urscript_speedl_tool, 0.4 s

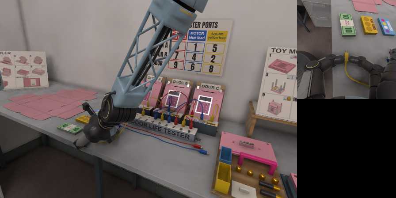R -221 392 586, -52 70 49, 58 -13 81, 9, tips 0 -17 157, 30 125 156, 0 15 161, -30 125 157. Base. Camera 402, 2 34 94, 100 -5 0

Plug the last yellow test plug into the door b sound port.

speedl(in_tool([0.007, -0.001, -0.008, 0.00, 0.00, 0.00]), a=5)
rq_move(255)
set_thumb([0.000, 0.028, -0.021])
set_index([0.000, -0.021, 0.017])
set_middle([0.000, -0.048, -0.037])
set_ring([0.000, -0.017, 0.015])
set_base([0.000, 0.000, 0.000])
